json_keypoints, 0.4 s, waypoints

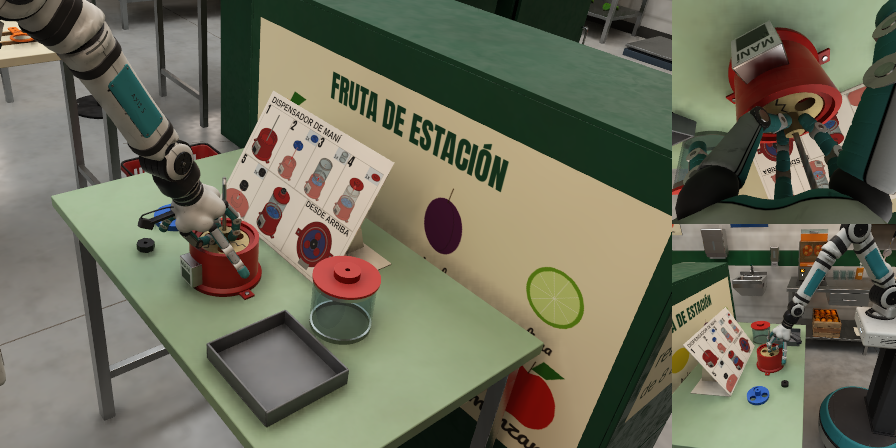R 596 191 96, 43 15 -89, 84 30 46, 22, tips 0 2 140, 112 -36 129, 18 20 148, -18 22 149, -112 -36 130. Camera 130 -802 843, 51 67 -54, 83 -56 9
{"arm": {"points": [544.1, 173.1, 202.8, 578.2, 184.5, 86.4, 613.7, 197.1, 105.8], "thumb": [0.0, 2.2, 140.0], "index": [111.6, -36.3, 129.2], "middle": [17.9, 19.9, 148.2], "ring": [-18.1, 22.1, 148.9], "little": [-112.0, -36.4, 129.5]}}

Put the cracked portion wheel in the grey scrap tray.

{"arm": {"points": [544.0, 172.7, 219.3, 585.1, 186.5, 106.7, 606.3, 194.0, 118.2], "thumb": [0.0, 0.2, 142.1], "index": [112.0, -36.4, 128.9], "middle": [11.9, 18.9, 147.2], "ring": [-10.5, 15.8, 145.6], "little": [-112.0, -36.3, 129.6]}}
